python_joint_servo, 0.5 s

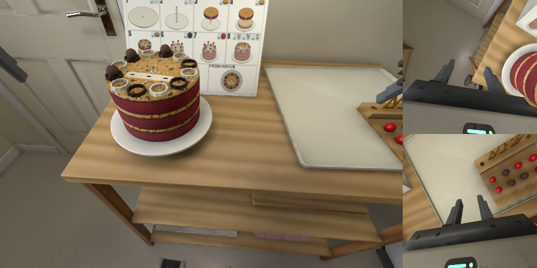R joints 128 75 -116 118 -99 78 55, 454 -349 134, 46 -9 -88, -21 -98 -1, 34. L joints 126 86 -98 113 -87 104 41, 372 421 183, 25 7 -97, 26 -97 0, 68. Torso joints 344. Base. Camera 118 9 355, 66 8 -74, 11 -99 0
right.servo_j([2.236, 1.307, -2.031, 2.057, -1.730, 1.361, 0.954])
right.gripper.move(0.034)
left.servo_j([2.197, 1.499, -1.705, 1.964, -1.516, 1.810, 0.716])
left.gripper.move(0.068)
torso.move(0.344)
base.move(0.000, 0.000, 0.000)

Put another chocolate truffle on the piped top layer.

right.servo_j([2.113, 1.446, -2.048, 1.838, -1.888, 1.320, 0.960])
